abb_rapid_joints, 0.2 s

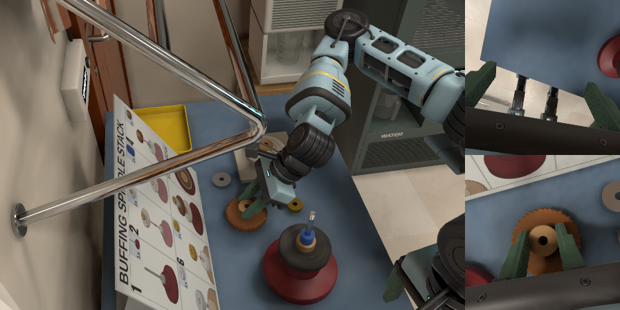R joints 130 77 -113 132 -132 68 77, 484 -365 42, 56 -12 -82, -20 -98 1, 33. L joints 149 22 -87 100 -61 98 -100, 429 58 276, 0 0 -100, 0 -100 0, 110. Torso joints 361. Base. Camera 730 188 828, -25 -65 -72, -94 34 2
T_ROB_R: MoveAbsJ [129.8,77.2,-112.5,132.4,-132.3,68.3,77.0], vmax, fine, tool0;
T_ROB_R: g_MoveTo 32.7;
T_ROB_L: MoveAbsJ [149.0,22.4,-87.4,99.9,-61.3,98.2,-99.7], vmax, fine, tool0;
T_ROB_L: g_MoveTo 110.0;
Set_torso [361.0];
Set_base [0.0,0.0,0.0];

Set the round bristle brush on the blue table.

T_ROB_R: MoveAbsJ [128.8,77.1,-112.8,132.3,-133.6,67.6,77.5], vmax, fine, tool0;
T_ROB_R: g_MoveTo 55.6;
